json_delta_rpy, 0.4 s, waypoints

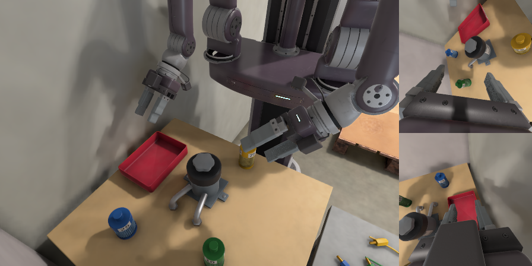R 415 -238 183, 76 -10 -65, -13 -99 0, 44. L 414 103 226, 39 -66 -64, -58 37 -73, 94. Base. Camera 758 195 625, -57 -42 -71, -54 84 -5

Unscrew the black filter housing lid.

{"right": {"position": {"x": 3.2, "y": -3.3, "z": -4.2}, "rotation": {"roll": -0.3, "pitch": -1.9, "yaw": -0.5}}, "left": {"position": {"x": 1.9, "y": -28.4, "z": -7.5}, "rotation": {"roll": 16.4, "pitch": -10.9, "yaw": -32.7}}, "base": {"forward": -0.2, "left": 0.0, "turn_left": 0.0}}
